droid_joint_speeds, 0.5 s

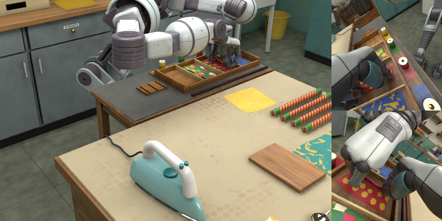R joints -32 107 70 139 85 -41 13, 546 -143 35, 7 12 -99, 55 82 14, 0, tips 18 49 153, 28 62 155, 5 62 155. L joints 112 25 -69 123 104 -85 -26, 457 -86 34, 1 15 -99, 56 82 13, 0, tips 16 -51 153, 33 -59 154, 6 -66 156. Torso joints 273. Base. Camera 762 -1879 808, -25 82 -51, 96 29 0

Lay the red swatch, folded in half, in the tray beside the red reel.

[0.01, 0.00, 0.00, -0.02, 0.10, -0.03, -0.11, 1.00, 0.000, 0.000, 0.000, 0.000, 0.000, 0.000, 0.000, 0.000, 0.000, -0.01, -0.02, 0.00, 0.00, -0.01, 0.04, 0.06, 1.00, 0.000, 0.000, 0.000, 0.000, 0.000, 0.000, 0.000, 0.000, 0.000, 0.000, 0.000, 0.000, 0.000]
